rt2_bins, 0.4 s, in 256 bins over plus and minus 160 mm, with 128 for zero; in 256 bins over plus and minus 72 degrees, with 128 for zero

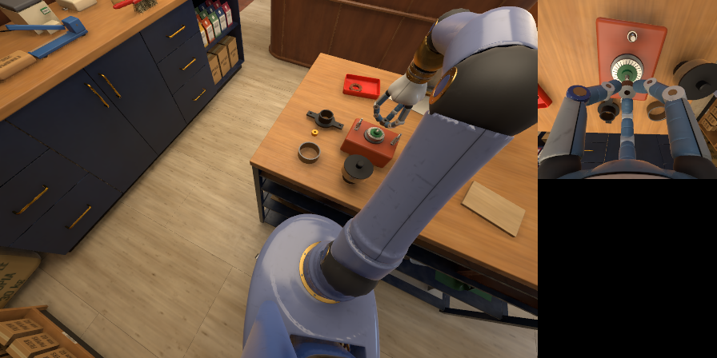R 519 -150 158, 0 1 -100, -69 72 0, 20, tips 0 -18 146, 15 9 146, -16 9 145. Base. Head 8 62. Camera 4 160 627, 47 6 -88, 14 -99 0

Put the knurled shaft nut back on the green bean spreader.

0 128 128 120 128 128 128 247 128 128 128 128 128 128 128 128 128 128 128 128 128 128
